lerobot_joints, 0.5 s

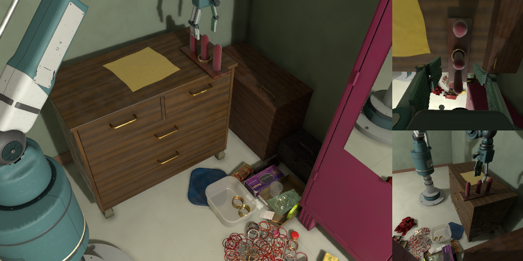R joints 21 52 115 0 90 -66, 1023 -384 960, 0 0 -100, 71 -71 0, 95. Torso joints 178. Camera -482 -645 1807, 69 14 -71, 20 -98 1
{"j1.pos": 21.2, "j2.pos": 52.1, "j3.pos": 114.5, "j4.pos": 0.2, "j5.pos": 90.0, "j6.pos": -66.3, "grip.pos": 58, "t1.pos": 178.0}

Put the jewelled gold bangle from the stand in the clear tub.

{"j1.pos": 21.4, "j2.pos": 57.5, "j3.pos": 120.9, "j4.pos": 0.2, "j5.pos": 90.1, "j6.pos": -66.6, "grip.pos": 58, "t1.pos": 178.0}
